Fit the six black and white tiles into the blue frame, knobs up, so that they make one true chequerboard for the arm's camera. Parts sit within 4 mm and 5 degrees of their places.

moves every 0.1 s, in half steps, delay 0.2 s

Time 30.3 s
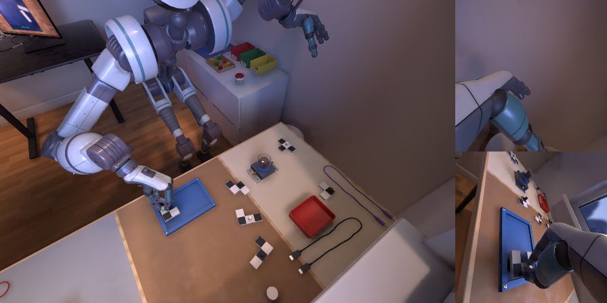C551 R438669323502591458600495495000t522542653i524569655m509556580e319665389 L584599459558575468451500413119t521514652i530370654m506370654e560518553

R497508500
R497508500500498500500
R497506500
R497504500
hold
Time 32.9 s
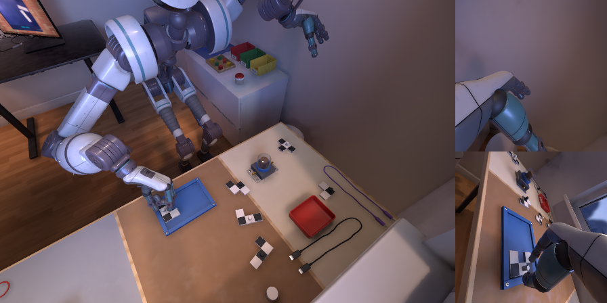C551 R437667323502591458600495495013t521535654i523581654m509555593e319665389 L584599459558575468451500413119t521514652i530370654m506370654e560518553

R502448442e512454447
R503444436
R501456443
R499478454
R502496470
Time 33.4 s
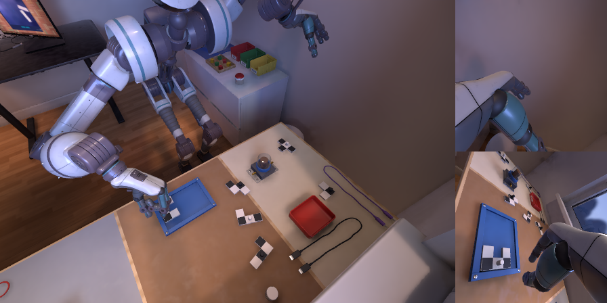C551 R438655311502591458600495495012t521535654i523581654m509555593e321656379 L584599459558575468451500413119t521514652i530370654m506370654e560518553

R502500486
R500500497
hold
hold
hold
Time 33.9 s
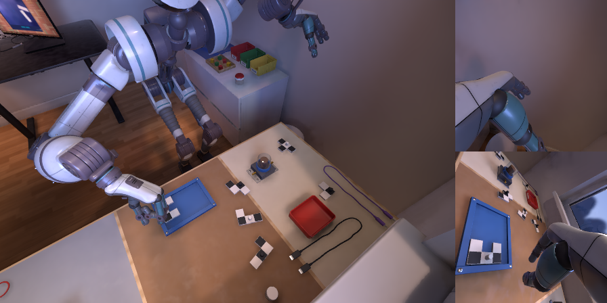C551 R438654306502591458600495495012t521535654i523581654m509555593e323654375 L584599459558575468451500413119t521514652i530370654m506370654e560518553

hold
R504500502
R513498507500496497500e502498496
R528494513499490493500e503496495
R543490519498484488500e505496493
R557486526499480486500e508496491
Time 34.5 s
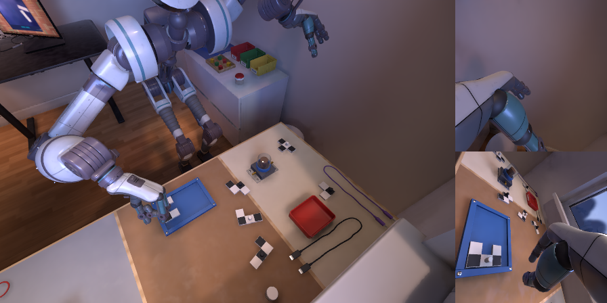C551 R441653308506590458600493499012t521535654i523581654m509555593e323654375 L584599459558575468451500413119t521514652i530370654m506370654e560518553

R569482535498476481500e510496487
R578476543499472476500e510494487
R585470552499470470500e512494486
R590462559499470467500e513492484
R592456565500470464500e516490482
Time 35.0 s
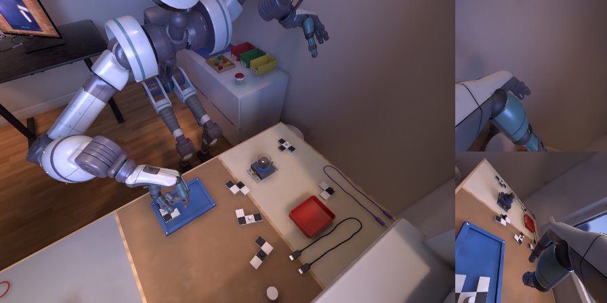C551 R461648318531586460595476521012t521535653i523581654m509555593e326652371 L584599459558575468451500413119t521514652i530370654m506370654e560518553

R591446566502470460500e518490481
R588442568504472456500e515488480
R582436565507478454500e515486480
R574432558509484454500e518486481
R567432549511488456500e518486481
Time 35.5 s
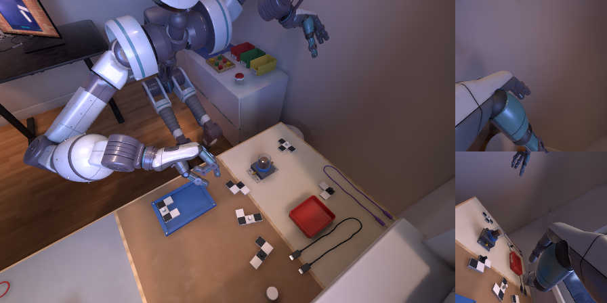C551 R486633335566570473574446540012t522535653i523581654m509555593e330647365 L584599459558575468451500413119t521514652i530370654m506370654e560518553

R561434538514494456500e518486481
R553440525516502459500e518486481
R546448509517510463500e516486482
R537460496518516468500e518486483
R532472482520522474500
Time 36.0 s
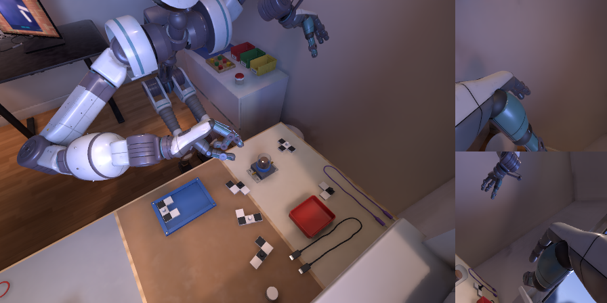C551 R502616344587545481548419533012t522535653i523581654m509555593e334641359 L584599459558575468451500413119t521514652i530370654m506370654e560518553

R528490470522526483500e516486485
R521504463521530488500e516484485
R512522454520532497500e510482487
R505536452520534502500e508480488
R500544452519534508500e508478488
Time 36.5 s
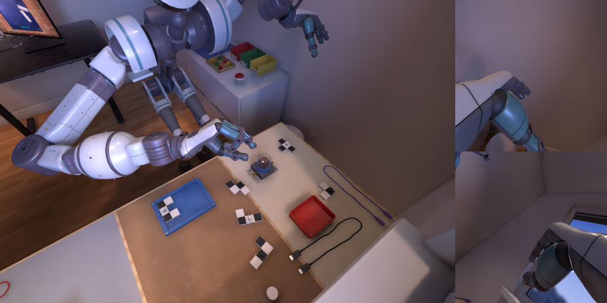C551 R509614335587537468541409506012t522535653i523581654m509555593e338635355 L584599459558575468451500413119t521514652i530370654m506370654e560518553

R494552457517532512500e504476489
R489558460515530516500e503478490
R484560464514528517500e504480492
R482558471512526518500e504480492
R481554477511522520500e502482493
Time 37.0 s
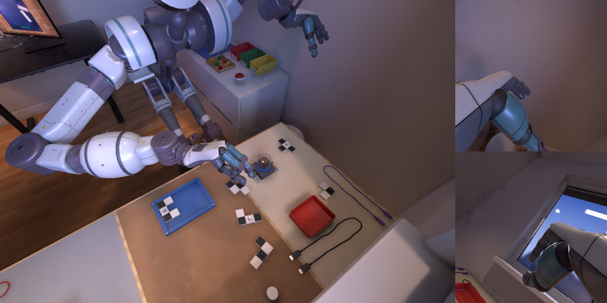C551 R506628323572551453548415480012t522535653i523581654m509555593e339630352 L584599459558575468451500413119t521514652i530370654m506370654e560518553

R481546482508518517500e503486495
R483538485507514515500
R487528490504510512500
R491516495503506508500
hold
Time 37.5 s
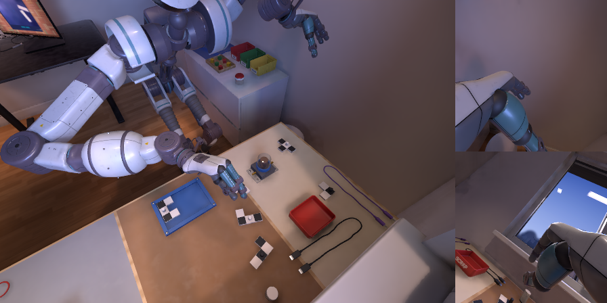C551 R501640319557563448555423467012t522535653i523581654m509555593e340628351 L584599459558575468451500413119t521514652i530370654m506370654e560518553

hold
hold
R512508498503506510500
R520518497509512521500
R527524496512516528500
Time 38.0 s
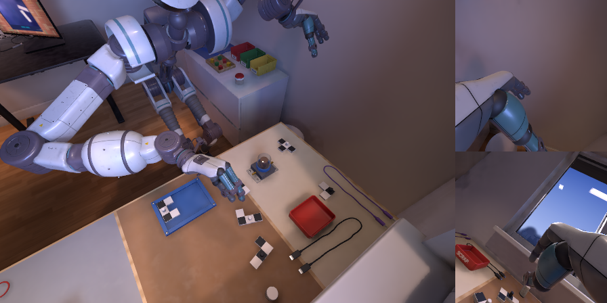C551 R500641318554565447556425465012t522535653i523581654m509555593e340627351 L584599459558575468451500413119t521514652i530370654m506370654e560518553

R527528496515518532500e575490466
R527528496515518534500e582488465
R526528494515518534500e588492469
R526530494513518533500e590492472
R527530496513518533500e593492475
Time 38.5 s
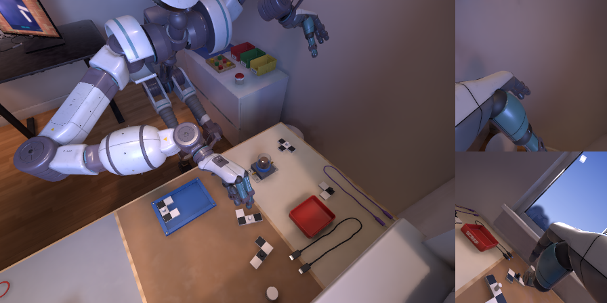C551 R506649317527582450567447448012t522535653i523581654m509555593e356626343 L584599459558575468451500413119t521514652i530370654m506370654e560518553

R526530494513520533500
R526530494515520534500
R523532494515518534500
R522534495513518533500
R516534495512518528500
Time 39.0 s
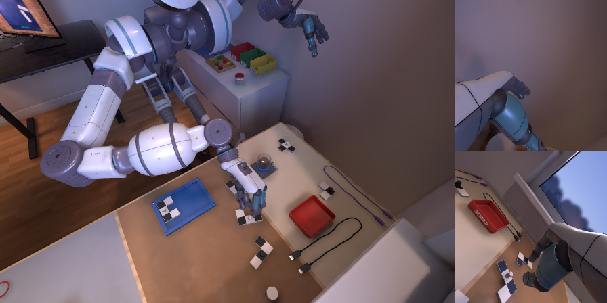C551 R512659316490592461568478430012t522535653i523581654m509555593e385625337 L584599459558575468451500413119t521514652i530370654m506370654e560518553

R512530496510514525500
R506516498507508515500
hold
R498500501
hold
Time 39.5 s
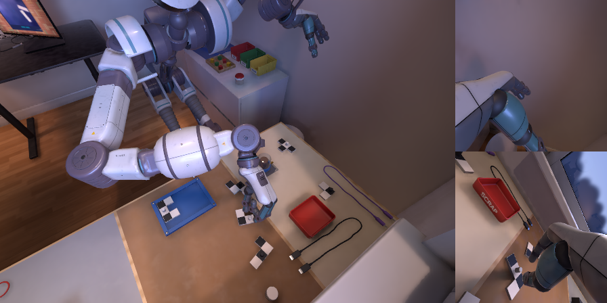C551 R513665315470591471563496422012t522535653i523581654m509555593e399625337 L584599459558575468451500413119t521514652i530370654m506370654e560518553

hold
hold
R500520500500502500500
R500536500500504500500e504510502
R500538500
R500524497498502501500t500502500
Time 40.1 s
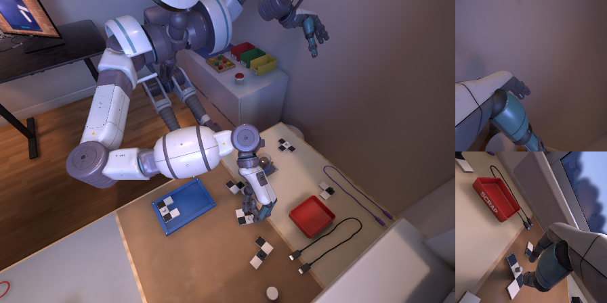C551 R513668316470591471562496422012t522535653i523581654m509555593e399626337 L584599459558575468451500413119t521514652i530370654m506370654e560518553

R499514498t500506500i500497501
R500508500500500500500
Rt500505500i501495500
R500502500t500505500i501493500
R500502500t500505500i501493500
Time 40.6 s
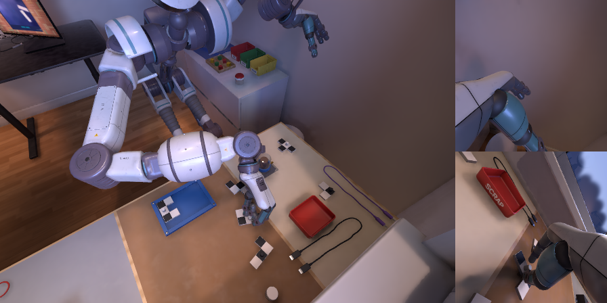C551 R513673315469591471561496421006t522540654i523578655m509555593e399628337 L584599459558575468451500413119t521514652i530370654m506370654e560518553

Rt500505500i501494500
Rt500502499i500497499
Rt500505498i501494498m500500498
Rt500507497i501492497m500499496
hold
Rt501507498m500500496
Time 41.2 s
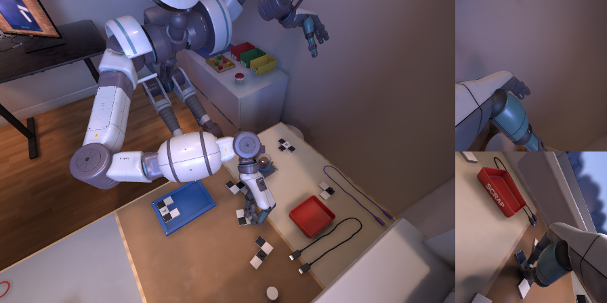C551 R513673315469591471561496421000t521544653i524572655m509555591e399628337 L584599459558575468451500413119t521514652i530370654m506370654e560518553

Rm500500496
R500496500m500500496
R500490500m500500496
R500482500
R500478500m500500496
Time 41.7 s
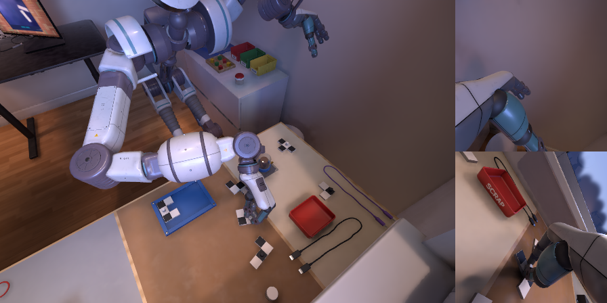C551 R513673315469591471561496421000t521544653i524572655m509554586e399628337 L584599459558575468451500413119t521514652i530370654m506370654e560518553

R500476500
R500478500
R500486500m500501499
hold
hold
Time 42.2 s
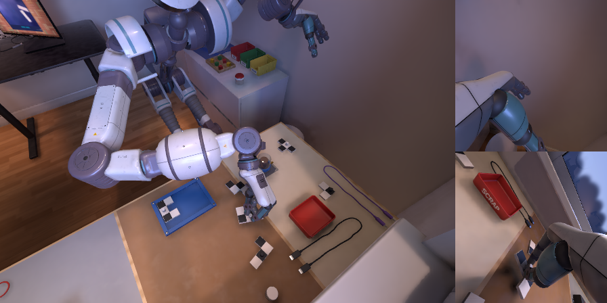C551 R513667316469591471561496421000t521544653i524572655m509554581e399626337 L584599459558575468451500413119t521514652i530370654m506370654e560518553

R500490500500494500500
R497480502500486500500
R489474506500474500500e461478496
R480476511500466500500e443478496
R472478512500464500500e430482499
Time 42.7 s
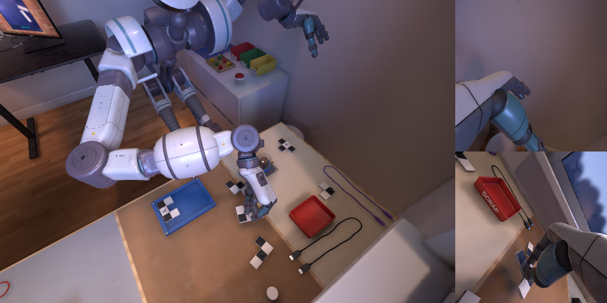C551 R513664316471591469567496426000t522544653i524572655m509555580e395623336 L584599459558575468451500413119t521514652i530370654m506370654e560518553

R468484515502464499500e424488501
R467490516502462499500e423488505
R467494516500462500500e424486507
R464494516500462500500
R464496516502462499500
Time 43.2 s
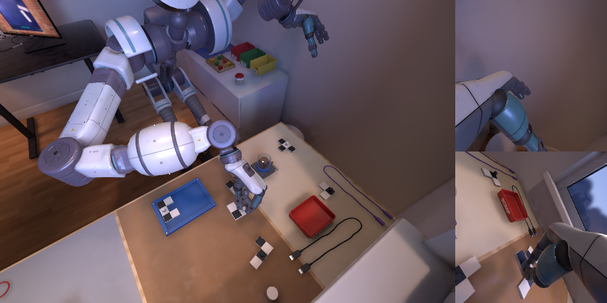C551 R507660319482590461586496449000t522544653i524572655m509555580e381620337 L584599459558575468451500413119t521514652i530370654m506370654e560518553

R464496516502464499500
R464498516502464499500
R464500516502462499500
R464500513502462499500
R466500515502462499500
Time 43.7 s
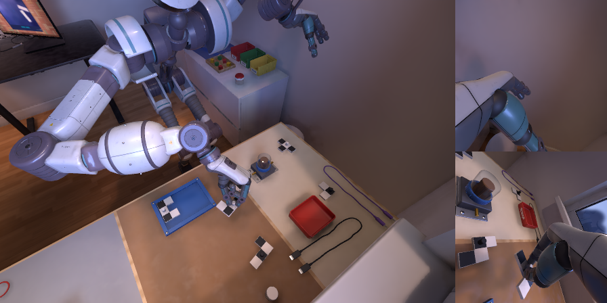C551 R497659324497590456599495484000t522544653i524572655m509555580e358616341 L584599459558575468451500413119t521514652i530370654m506370654e560518553

R466500515503462500500
R463500514503462500500
R464500513502462499500e448478521
R464502513502462499500
R464502513502462499500
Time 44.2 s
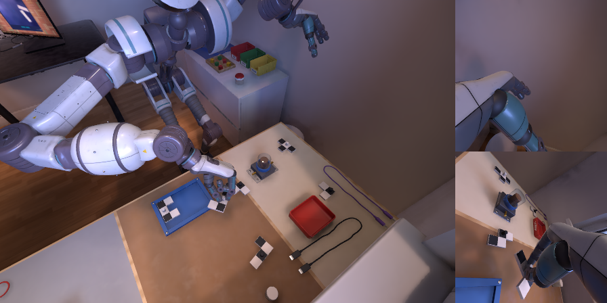C551 R489659328512590458598495519000t522544653i524572655m509555580e343612347 L584599459558575468451500413119t521514652i530370654m506370654e560518553

R466504515503462500500
R466502512503464500500
R466504512503464500500
R466504512500462500500
R467506513500462500500
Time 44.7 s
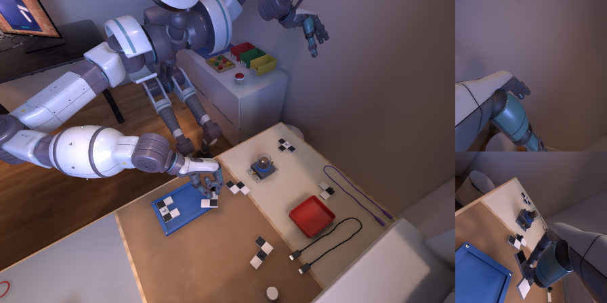C551 R480659332526590465586495551000t522544653i524572655m509555580e334610351 L584599459558575468451500413119t521514652i530370654m506370654e560518553

R466508515503462500500
R469510512503462500500
R470516511501462502500e500498500
R478520507501466502500e503502498
R487524503501472502500
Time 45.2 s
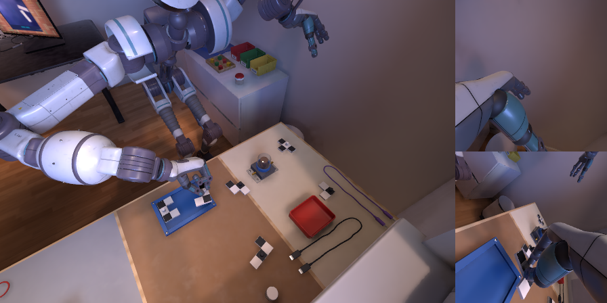C551 R473660336536590475566494575000t522544653i524572655m509555580e330611353 L584599459558575468451500413119t521514652i530370654m506370654e560518553

R494530502501482502500
R499528498
R500518500
hold
hold
